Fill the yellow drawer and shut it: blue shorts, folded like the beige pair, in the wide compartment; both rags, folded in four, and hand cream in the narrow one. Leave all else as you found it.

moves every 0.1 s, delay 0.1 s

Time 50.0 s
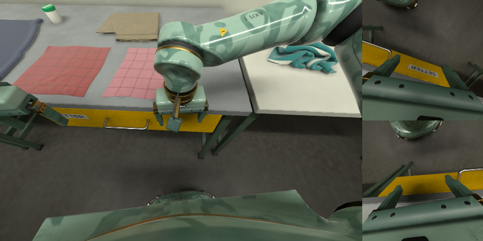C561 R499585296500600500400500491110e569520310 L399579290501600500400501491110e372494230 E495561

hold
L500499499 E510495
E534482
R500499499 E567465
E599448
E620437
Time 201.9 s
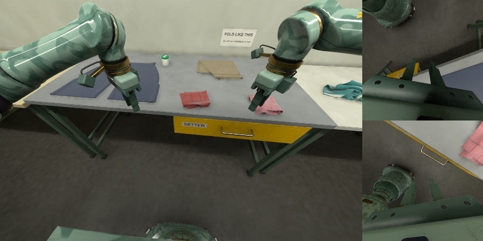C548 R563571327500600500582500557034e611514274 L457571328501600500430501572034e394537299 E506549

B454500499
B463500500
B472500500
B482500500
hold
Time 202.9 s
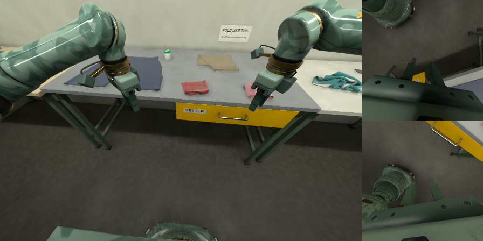C549 R563571327500600500582500557034e612514273 L457571328501600500430501572034e394537298 E506549

hold
hold
hold
R502509501504495499500
R504519503507490497500
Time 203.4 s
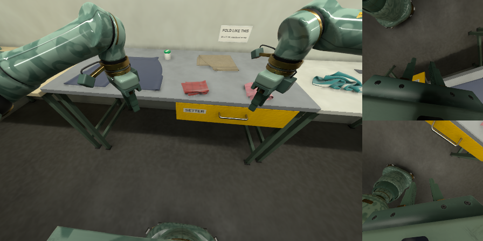C549 R563571327500600500582500557034e612514274 L457571328501600500430501572034e394537298 E506549

R505522503508488496500
R505521503508488497500
R506522503508488497500
R506522503509488496500
R505522503509488496500
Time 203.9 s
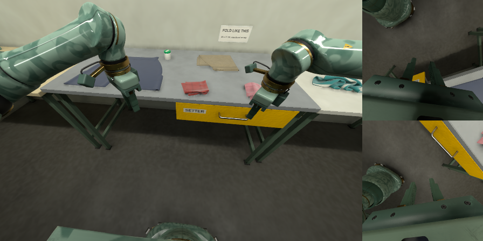C549 R566582329504599515568486572034e615519272 L457571328501600500430501572034e394537298 E506549

R504521504508488497500
R505521503508488497500
R505521503509488497497
R504521503509488497500
R504522506508488496500
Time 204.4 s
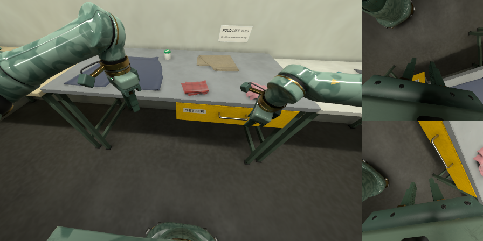C549 R568594331505595531549470582031e619526269 L457571328501600500430501572034e394537298 E506549

R506523517508489495500
R507525529509491495500
R507526535509492495500
R507525536509492494500
R507525535509492494500
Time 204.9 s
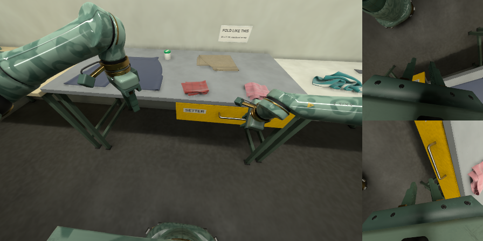C549 R571608342506588546529454584031e618534271 L457571328501600500430501572034e394537298 E506549

R507525535509492494500e488516513
R507525536510492494500e486517514
R506522534509492495500e487519511
R504514520506495497500
hold
